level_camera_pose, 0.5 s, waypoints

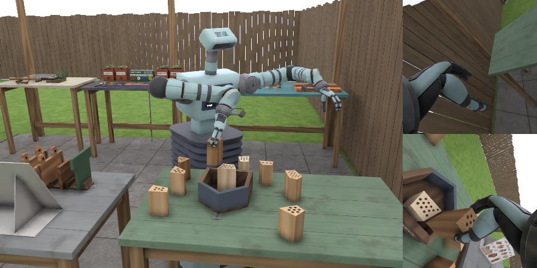R 45 457 1330, -33 94 7, -20 1 -98, 53, tips 13 4 105, 18 69 105, 3 71 105. L 635 419 1694, 14 97 -22, -49 26 83, 68, tips 13 1 105, 18 -79 106, 3 -79 105. Base. Camera 1491, 0 30 95, 100 2 0
R511614582467594507480501402053t500500500i500500500m500500500 L659605673514597478451526583068t500500500i500500500m500500500 B500500500

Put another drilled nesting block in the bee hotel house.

R511627582468594508480502402039t500513499i499491499m500496499 L659605674514597478451526583068
